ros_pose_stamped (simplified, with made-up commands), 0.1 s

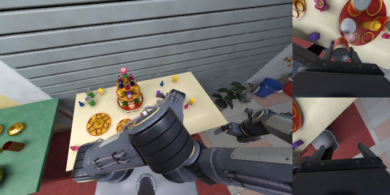R 176 -440 220, 0 0 -100, -32 -95 0, 110. L 306 -137 173, 0 1 -100, 53 -85 -1, 52. Base. Head 0 56. Camera 42 -2 794, 56 0 -83, 0 -100 0
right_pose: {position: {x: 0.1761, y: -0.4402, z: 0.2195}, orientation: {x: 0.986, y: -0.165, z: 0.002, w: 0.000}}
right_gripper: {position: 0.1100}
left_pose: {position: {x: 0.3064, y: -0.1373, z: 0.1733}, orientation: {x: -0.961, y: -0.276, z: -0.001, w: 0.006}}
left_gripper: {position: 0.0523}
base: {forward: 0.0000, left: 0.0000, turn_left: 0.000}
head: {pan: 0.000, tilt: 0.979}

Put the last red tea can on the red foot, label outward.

right_pose: {position: {x: 0.1763, y: -0.4402, z: 0.2194}, orientation: {x: 0.986, y: -0.165, z: 0.001, w: 0.000}}
left_pose: {position: {x: 0.3299, y: -0.1753, z: 0.1537}, orientation: {x: -0.944, y: -0.330, z: 0.001, w: 0.002}}
left_gripper: {position: 0.0473}
base: {forward: 0.0002, left: -0.0001, turn_left: -0.001}
head: {pan: -0.001, tilt: 0.978}
